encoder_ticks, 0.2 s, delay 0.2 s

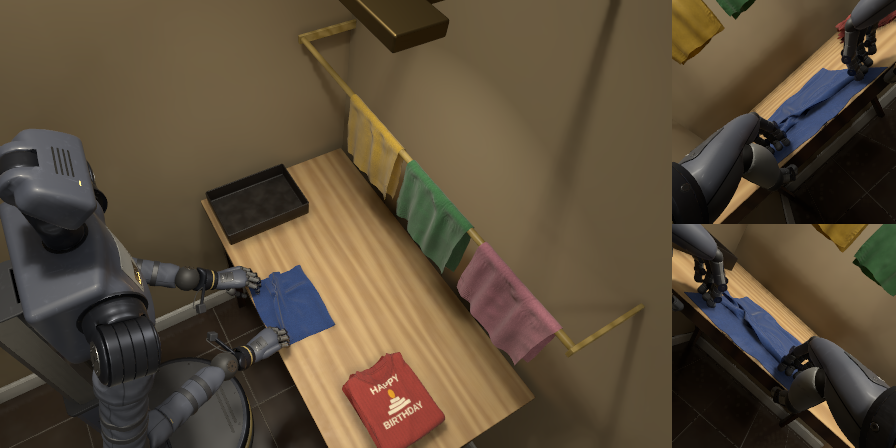R joints -22 11 -23 95 -45 -14 51, 385 -107 809, 38 9 -92, 90 21 40, 25, tips 15 27 124, 21 67 125, 4 68 125, -12 67 122, -28 69 109. L joints -20 11 -26 92 -47 -15 52, 392 85 806, 38 -10 -92, -88 24 -40, 31, tips 15 -24 124, 21 -69 126, 4 -70 125, -12 -69 122, -28 -71 110. Torso joints 881. Base. Camera 190 -693 2248, 33 49 -81, 86 -50 4
1793,2172,1789,3124,1534,1885,2630,25,15,27,124,21,67,125,4,68,125,-12,67,122,-28,69,109,1824,2168,1753,3098,1516,1880,2644,31,15,-24,124,21,-69,126,4,-70,125,-12,-69,122,-28,-71,110,881,0,0,2048

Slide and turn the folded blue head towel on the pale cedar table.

1774,2145,1818,3121,1498,1922,2633,18,15,31,124,21,65,125,4,65,126,-12,62,122,-28,63,109,1799,2144,1782,3100,1477,1913,2648,20,15,-30,125,21,-62,126,4,-65,126,-12,-62,122,-27,-65,110,881,0,0,2048
